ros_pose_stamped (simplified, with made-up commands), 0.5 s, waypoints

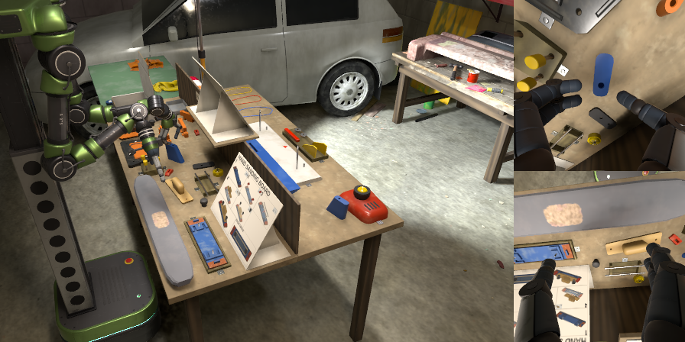R 332 -228 197, 13 0 -99, 0 100 0, 126, tips 0 -75 146, 12 74 147, -12 74 147. L 481 180 84, -1 0 -100, 83 56 0, 45, tips 0 32 130, 12 -30 131, -12 -30 131. Base. Camera 101 -1763 1154, 33 77 -54, 91 -40 -1
right_pose: {position: {x: 0.3316, y: -0.2284, z: 0.1974}, orientation: {x: 0.002, y: 0.998, z: 0.000, w: 0.067}}
right_gripper: {position: 0.1261}
right_thumb: {thumb_x: 0.0000, thumb_y: -0.0749, thumb_z: 0.1456}
right_index: {index_x: 0.0115, index_y: 0.0737, index_z: 0.1467}
right_middle: {middle_x: -0.0115, middle_y: 0.0737, middle_z: 0.1467}
left_pose: {position: {x: 0.4807, y: 0.1805, z: 0.0842}, orientation: {x: -0.470, y: -0.883, z: 0.001, w: 0.003}}
left_gripper: {position: 0.0447}
left_thumb: {thumb_x: 0.0000, thumb_y: 0.0315, thumb_z: 0.1299}
left_index: {index_x: 0.0115, index_y: -0.0303, index_z: 0.1310}
left_middle: {middle_x: -0.0115, middle_y: -0.0303, middle_z: 0.1310}
base: {forward: 0.0000, left: 0.0000, turn_left: 0.000}

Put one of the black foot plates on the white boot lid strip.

right_index: {index_x: 0.0115, index_y: 0.0736, index_z: 0.1467}
right_middle: {middle_x: -0.0115, middle_y: 0.0736, middle_z: 0.1467}
left_pose: {position: {x: 0.4837, y: 0.1810, z: 0.0324}, orientation: {x: -0.481, y: -0.877, z: -0.002, w: -0.001}}
left_gripper: {position: 0.0449}
left_thumb: {thumb_x: 0.0000, thumb_y: 0.0318, thumb_z: 0.1300}
left_index: {index_x: 0.0115, index_y: -0.0313, index_z: 0.1311}
left_middle: {middle_x: -0.0115, middle_y: -0.0312, middle_z: 0.1311}
base: {forward: 0.0001, left: -0.0001, turn_left: 0.000}
